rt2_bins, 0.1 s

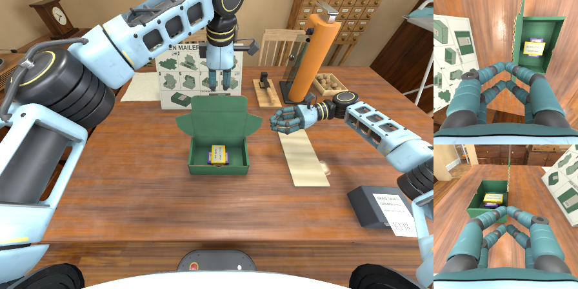R 550 -214 145, -2 93 -36, 100 3 2, 0, tips 19 -4 131, 19 8 131, -19 8 131, -19 -5 132. L 563 -9 293, 21 0 -98, -98 0 -21, 0, tips 19 5 130, 19 -8 130, -19 -6 130, -19 7 131. Base. Head 0 52. Camera 130 -2 558, 62 0 -79, 0 -100 0

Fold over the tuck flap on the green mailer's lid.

0 128 128 128 128 128 128 254 128 128 128 128 128 128 128 128 128 128 128 128 128 128 128 128 128 128 255 128 128 128 128 128 128 128 128 128 128 128 128 128 128 128 128 128
